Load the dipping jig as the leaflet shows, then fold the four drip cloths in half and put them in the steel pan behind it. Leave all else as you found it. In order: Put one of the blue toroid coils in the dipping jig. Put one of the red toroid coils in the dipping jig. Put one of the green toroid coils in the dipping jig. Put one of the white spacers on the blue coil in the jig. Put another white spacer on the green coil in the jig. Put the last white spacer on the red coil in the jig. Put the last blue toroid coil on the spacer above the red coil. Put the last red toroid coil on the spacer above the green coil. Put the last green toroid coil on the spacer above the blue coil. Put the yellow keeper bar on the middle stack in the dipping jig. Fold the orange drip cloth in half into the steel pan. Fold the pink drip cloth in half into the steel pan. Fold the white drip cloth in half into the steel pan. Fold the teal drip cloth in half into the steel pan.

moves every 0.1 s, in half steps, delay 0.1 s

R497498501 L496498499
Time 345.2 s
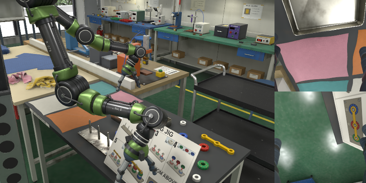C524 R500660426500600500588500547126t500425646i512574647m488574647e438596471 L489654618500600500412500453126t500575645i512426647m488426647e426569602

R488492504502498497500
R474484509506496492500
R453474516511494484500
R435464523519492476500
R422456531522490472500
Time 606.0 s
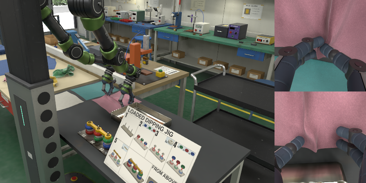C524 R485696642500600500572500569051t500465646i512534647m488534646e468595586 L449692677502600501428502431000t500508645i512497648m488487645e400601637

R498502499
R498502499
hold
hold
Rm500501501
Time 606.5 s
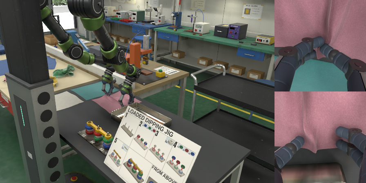C524 R485697642500600500572499569051t500465646i512533646m488533646e469594587 L449692676502600501428502431000t500508645i512497648m488487645e400601637

Ri500501501
Ri500502501
Rm500502501
hold
Rm500503501
Ri500503501
Rt500502500i500500501m500500501
R496500495t500505500i500495500m500496500
R496500495500500500500m500495500
Rt500505500i500495500m500495500
Rt500505500i500495500
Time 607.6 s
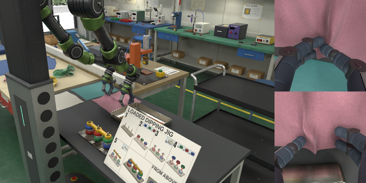C524 R485697642501600501573499569046t500468646i512531647m488531647e468594586 L450692677502600501428502431000t500508645i512497648m488487645e400601637

Rt500505500i500495500m500495500
Rt500505500i500494500m500495500
Rt500505500m500495500
Rt500505500i500494500m500495500
Rt500505500i500498499m500495500
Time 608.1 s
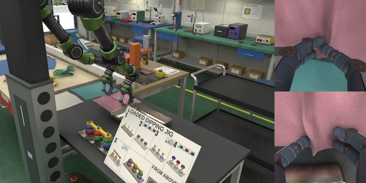C524 R485696642501600501573499569035t500475646i512528647m488526647e468595586 L449692677502600501428502431000t500508645i512497648m488487645e400601637

Rt500505500m500495500
Rt500505500m500494500
Rt500506500m500499500
Rt500506500
Rt500506500
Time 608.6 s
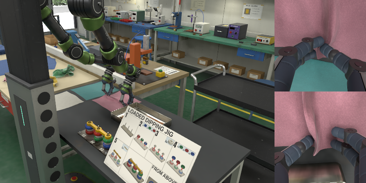C524 R485696642501600501573498569026t500482646i512526646m488524647e468595586 L449692677502600501428502431000t500508645i512497648m488487645e400601637

R497502493t500506499
Rt500506499
Rt500506500
hold
Rt500504500
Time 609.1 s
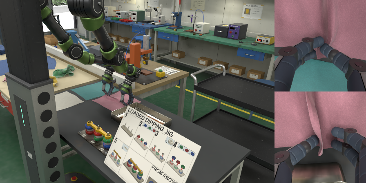C524 R485697642501600501572499569018t500491645i512526646m488525647e468594586 L449692677502600501428502431000t500508645i512497648m488487645e400601637

Rt500505500
Rt500506500
Rt500503500
Rt500503498i500497500m500495499
R498500496t500506496i500493499m500492498
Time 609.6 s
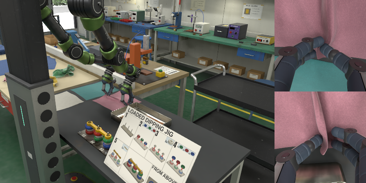C524 R485696642501600501572499569013t500496646i512526646m488525647e468595586 L449692676502600501428502431000t500508645i512497648m488487645e400601637

Rt500508496i500492499m500490498
R496500495t500506497
Ri500497499
R497500493t500503499i500497499m500494499
hold
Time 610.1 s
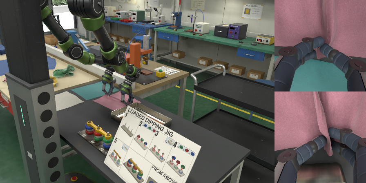C524 R485697642501600501572499569000t500502642i512519646m488519646e468594586 L450692677502600501428502431000t500508645i512497648m488487645e400601637

Rt500503499
R499502497
Rm500495499
hold
R498500496
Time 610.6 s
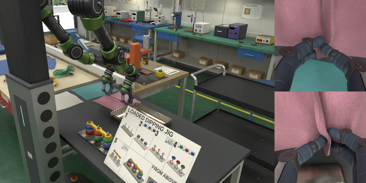C524 R485697642501600501573499569000t500503643i512519645m488517646e468594587 L449692676502600501428502431000t500508645i512497648m488487645e400601637

hold
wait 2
R499498494
R499496494
R499492494
R498488496
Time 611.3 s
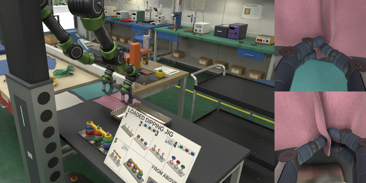C524 R485697642501600500572499569000t500503643i512519645m488517646e468595586 L449692677502600501428502431000t500508645i512497648m488487645e400601637

R498484496i500497500
R498482496t500504499
R499480497
R499480497i500497499
R499484497t500504498m500495498
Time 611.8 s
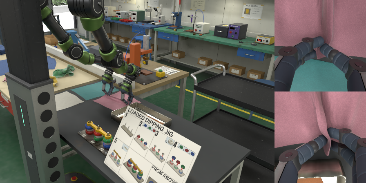C524 R485694641501600501573499569000t500503643i512518646m488517646e467597583 L449692677502600501428502431000t500508645i512497648m488487645e400601637

Ri500496499m500494498
hold
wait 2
R498494499 L498494499
R498482499e502480504 L498482499e505480503
R498464499e502464504 L498464499e505464503
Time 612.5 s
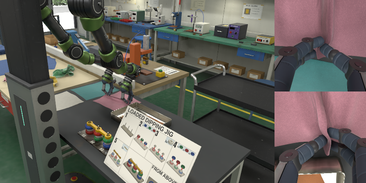C524 R485692641501600500573499569000t500503643i512518646m488517646e466598582 L450692677502600501428502431000t500508645i512497648m488487645e400601637

R499446497e500452500 L498446496e502450501
R498436496e499448497 L498436496e500448500
R498436496e499448497 L498436496e500446500
R498442496e501444503 L499442497e503444502
R499446497e504442505 L498446499e507442505
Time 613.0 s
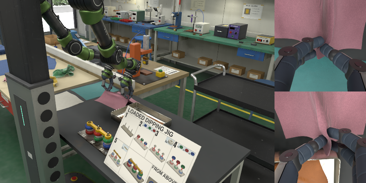C524 R485682641501600501573499569000t500503643i512518646m488517646e466590580 L449682676502600501428502431000t500508645i512497648m488487645e399594636

R499446497e503442507 L498446499e505442506
R501452498e505438511 L498452499e507440507
R498466499e505444513 L498466499e510446510
hold
hold
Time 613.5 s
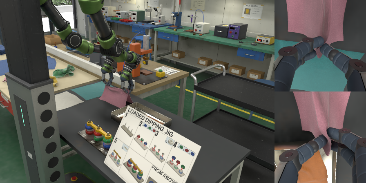C524 R485672642501600501573499569000t500503643i512518646m488517646e466579581 L449672677502600501428502431000t500508645i512497648m488487645e400582637

hold
hold
hold
R499496497
R499492497504496498500 L498492496504498498500
R499486497507494493500 L498488496506496495500
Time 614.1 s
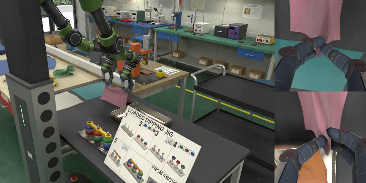C524 R485672642501600501573499569000t500503643i512518646m488517646e466577582 L449671677502600501428502431000t500508645i512497648m488487645e400581637

R498478496511494488500 L498480496510496492500
R496468495515498486500 L498470496514498487500
R496460495518500481500 L496460495519500484500
R497454493522500479500 L497454493522500479500
R499448494524500475500 L499450494524500475500
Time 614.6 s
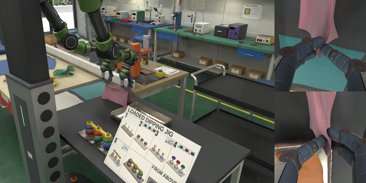C524 R485667642508599508570488570000t500503643i512518646m488517646e461584572 L450667677508599508430512430000t500508645i512497648m488487645e393586631

R499446494524500475500 L499446494525500474500
R504442491525500474500 L503442492525500474500
R509440487527500472500 L509438487527500472500
R520438478527500472500 L519438479528500473500
R528440470525500474500 L528440470525500474500
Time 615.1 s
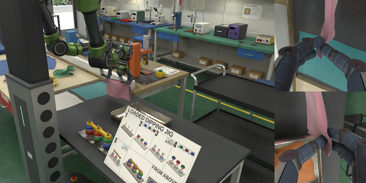C524 R486656641526593525566464566000t500503643i512518646m488517646e454591557 L450656676526593525434536434000t500508645i512497648m488487645e380592619

R532452464521500480500 L532452464521500480500
R534468461515500486500 L534468461515500486500
R538482458510500490500 L538482458508500491500
R541490455 L542490456505502493500
R543494452503502495500 L546492454503502495500
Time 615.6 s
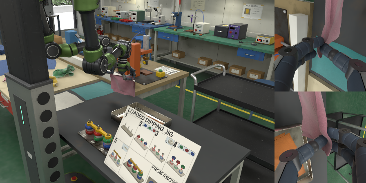C524 R492647634538584538560446560000t500503643i512518646m488517646e450594544 L457647669537584538440554440000t500508645i512497648m488487645e374594612

R544494447503504495500 L546494451503504495500
R544494443 L548494448
R545494441502504497500 L549494446502504497500
R547496443 L552496446
R547498443501504498500 L552498446501504498500
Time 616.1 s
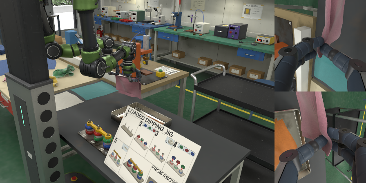C524 R502645624541582539559443557000t500503643i512518646m488517646e447594537 L467646660541582539441557443000t500508645i512497648m488487645e377593612

R547498443501504498500 L552498446
R547498443501504498500 L552496446501504498500
R546498444 L549498446500504500500
R545498446499504497500 L548498448
R545498446498504499500 L547498450
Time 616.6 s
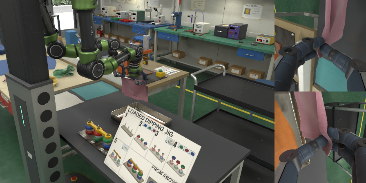C524 R512645612542582539560443556000t500503643i512518646m488517646e445594533 L479645649542582539440558445000t500508645i512497648m488487645e383592611

R544498447 L547498450498502499500
R544498447 L547498450
R544500447499502502500 L547500450497504501500
R544500447 L546500451
R544500447499504502500 L547498450499504502500
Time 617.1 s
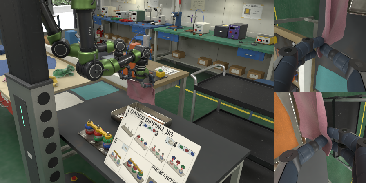C524 R522645601543582538561443555000t500503643i512518646m488517646e445594532 L489645638542582538439557445000t500508645i512497648m488487645e391590611

R544500447 L546500451499502502500
R544500447497504501500 L547498450499502502500
R544500447496502502500 L547500450498502503500
R542498449496502502500 L544500450496502502500
R539498454496502502500 L541500455496502502500
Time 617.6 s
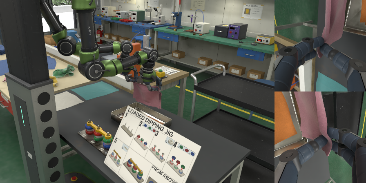C524 R531646590542583536563444554000t500503643i512518646m488517646e446594533 L499646628542583537437556446000t500508645i512497648m488487645e401586609

R533500459 L536500462496502502500
R524500468497502501500 L526500469
R518498478499502502500 L518500478
R509498487 L509498487
hold
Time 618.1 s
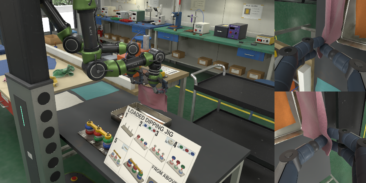C524 R539646582541584534564446554000t500503643i512518646m488517646e449594534 L507646620541585535435553445000t500508645i512497648m488487645e409582607

hold
hold
hold
R498498499
R497498501 L497498501
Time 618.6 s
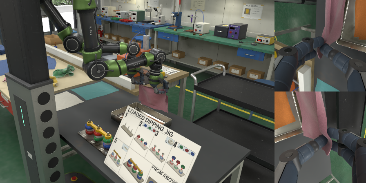C524 R539646582541585534565447554000t500503643i512518646m488517646e450594534 L507646619541585534435553445000t500508645i512497648m488487645e410582607

L496498502
hold
hold
hold
hold
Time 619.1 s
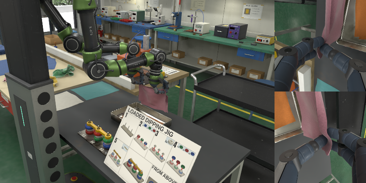C524 R539646582541585534565447554000t500503643i512518646m488517646e450594534 L507646620541585534435553445000t500508645i512497648m488487645e410582607

R496502502499498502500 L496498499499500502500
R495508504
R495512504498498503500 L496498499498500503500
R495512504
R495512504499498502500 L494500501498498503500
R495512504497498501500
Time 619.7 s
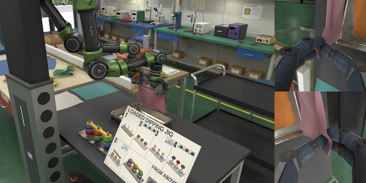C524 R539648582539586534565448556000t500503643i512518646m488517646e451594535 L507646620539586534435552445000t500508645i512497648m488487645e410581607

R496514502496498502500 L493500503498498503500
R498512503
L494498501
hold
hold
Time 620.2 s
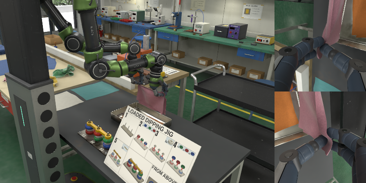C524 R539651583538587533565450557000t500503643i512517646m488517646e452594535 L507646620537587533434550444000t500508645i512497648m488487645e411581607

hold
R496500499
R496508499e502510501 L497508501e502510501
R496526499e502526501 L497526501e502526501
R498544499e503542502 L497544501e502542501
R498554499e503552502 L497554501e502550501
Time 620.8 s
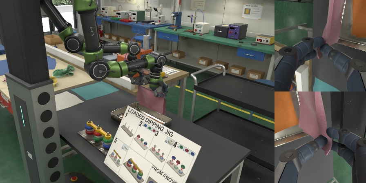C524 R538653583538587533565450557000t500503643i512517646m488517646e452596535 L506648620537587533434550444000t500508645i512497648m488487645e411582607

R498554499e503554502 L497556501e502554501
R497546501e502554501 L497546501e502552501
R497528501e502538501 L497528501498500499500e502536501
R497512501
hold
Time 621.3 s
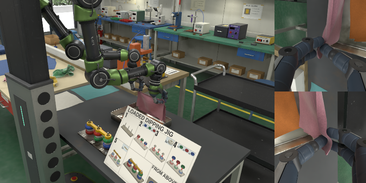C524 R539663583538587533565450557000t500503643i512517646m488517646e452606535 L506658620537587533434550444000t500508645i512497648m488487645e411593608

hold
L497500498
hold
R497500498 L497500498
R495502497499500502500 L495504497499500502500
R492506494497500505500 L492508494498498503500
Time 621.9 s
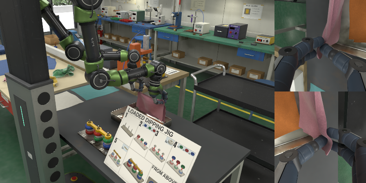C524 R539664583538587533565450557000t500503643i512517646m488517646e452607535 L506659620538587532434550443000t500508645i512497648m488487645e411594608

R488512492495500507500 L488514492495498507500
R487516491494498508500 L485518487494498508500
R483522486493498510500 L481524485492498509500
R480526484490498510500 L478530482492498509500
R476528481492498509500 L476532481492498509500
